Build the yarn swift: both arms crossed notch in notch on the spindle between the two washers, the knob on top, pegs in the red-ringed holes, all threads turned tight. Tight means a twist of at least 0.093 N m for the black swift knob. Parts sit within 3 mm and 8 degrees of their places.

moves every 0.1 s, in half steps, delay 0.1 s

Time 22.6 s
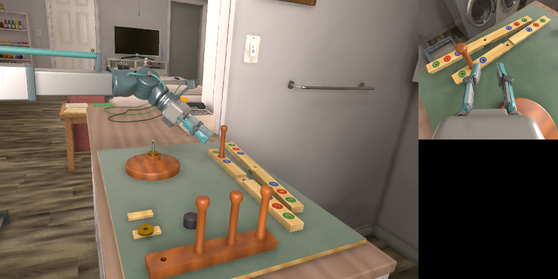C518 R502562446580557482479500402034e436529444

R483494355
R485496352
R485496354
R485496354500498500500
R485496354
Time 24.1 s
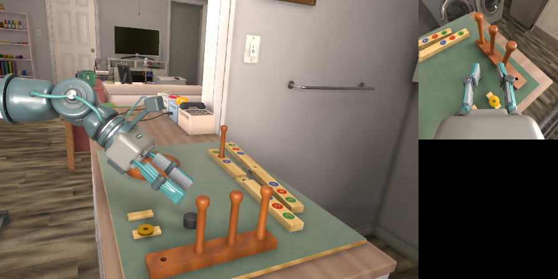C518 R493560360581556483480500402036e422528368

R508528438
R509522470
hold
hold
hold
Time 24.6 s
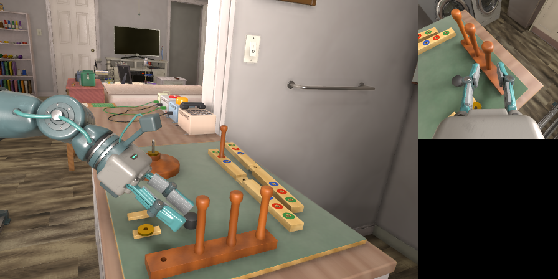C518 R494565350581556483480500402036e423531357

hold
R508504498
R518510495
R532516493
R544522490
R544518490
R538512493
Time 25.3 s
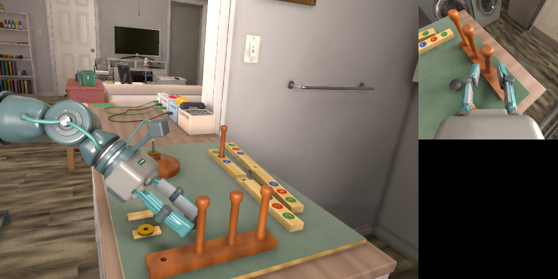C518 R498567349581556483480500402036e427533357

R524506495
hold
R504500500
R502500500500500500464
hold
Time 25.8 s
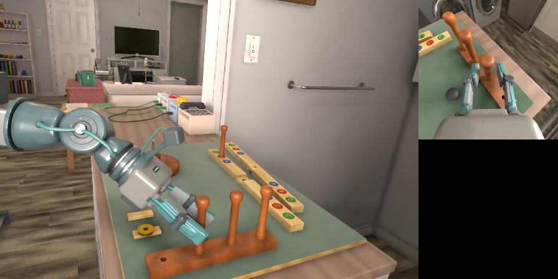C518 R503568348581556483480500402036e432535356

R500500500
hold
hold
hold
hold
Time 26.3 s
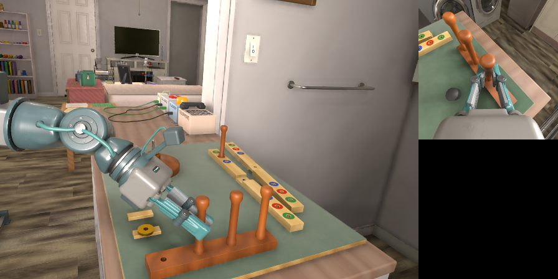C518 R503568348581556483480500402012e432535356

hold
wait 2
R500486500
R500470502
R502450508
R507440522
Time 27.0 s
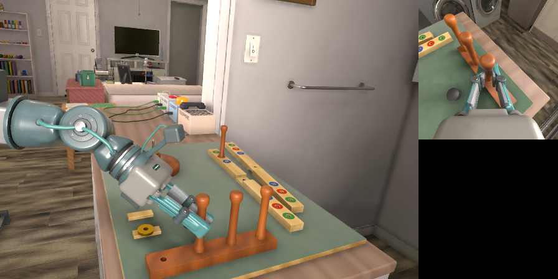C518 R503567348581556483480500402012e432533356

R518442555
R531454591500498500500
R544472619
R557486634
R575498631500498500500
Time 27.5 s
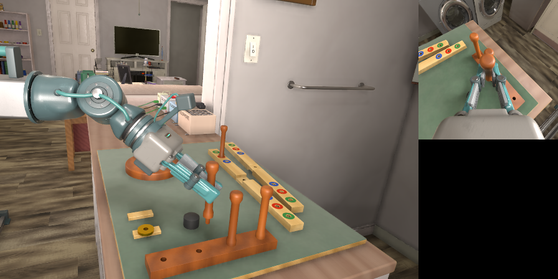C518 R507557359581556483480500402012e436525365

R592502621
R614504600500496500500
R627506582
R634512563
R628520550
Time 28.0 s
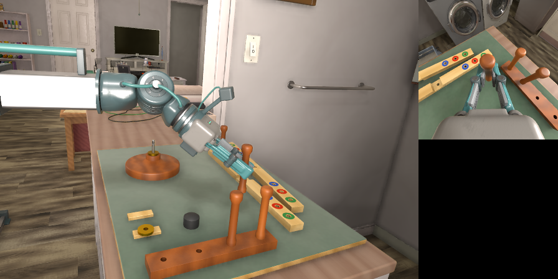C518 R525557382581556484482499402012e455525385

R599528535
R565530522
R532522511
hold
hold
